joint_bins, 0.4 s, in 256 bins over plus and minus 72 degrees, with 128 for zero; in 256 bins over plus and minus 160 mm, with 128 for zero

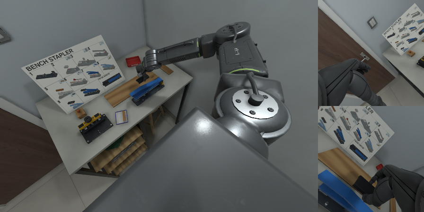R joints 79 65 -105 100 45 -42 61, 549 -330 142, 0 -1 -100, 100 -3 0, 16, tips 13 19 104, 13 56 105, 6 38 52, -9 36 47, -18 35 42. L joints 135 83 -117 122 -100 73 -139, 462 339 401, 0 0 -100, -100 0 0, 81, tips 13 10 103, 18 -89 104, 3 -90 105, -11 -90 102, -24 -88 86. Torso joints 868. Base. Camera 103 -47 673, 38 -36 -85, -68 -73 0

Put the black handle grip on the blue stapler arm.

121 121 131 135 114 119 142 1 128 128 128 128 128 128 128 128 128 128 128 128 128 128 128 128 128 128 128 128 128 128 255 128 128 128 128 128 128 128 128 128 128 128 128 128 128 128 128 128 128 128
